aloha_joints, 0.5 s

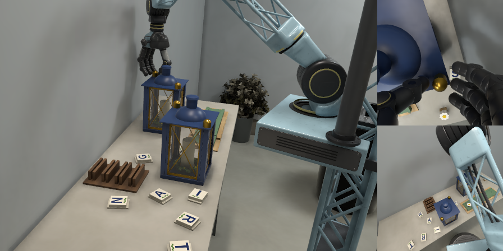R joints -22 47 -51 89 40 64 -36, 780 -134 236, 0 0 -100, 100 -5 0, 34, tips 0 -30 176, 30 28 178, 0 28 178, -30 27 178. Torso joints 581. Camera -131 1209 651, 44 -81 -38, -87 -50 7
[-0.378, 0.825, -0.892, 1.552, 0.696, 1.109, -0.629, 0.23, 0.000, -0.030, 0.176, 0.030, 0.028, 0.178, 0.000, 0.028, 0.178, -0.030, 0.027, 0.178, 0.581]

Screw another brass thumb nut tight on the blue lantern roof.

[-0.278, 0.753, -0.711, 1.549, 0.542, 1.047, -1.325, 0.22, 0.000, -0.030, 0.176, 0.030, 0.028, 0.178, 0.000, 0.028, 0.178, -0.030, 0.028, 0.178, 0.581]
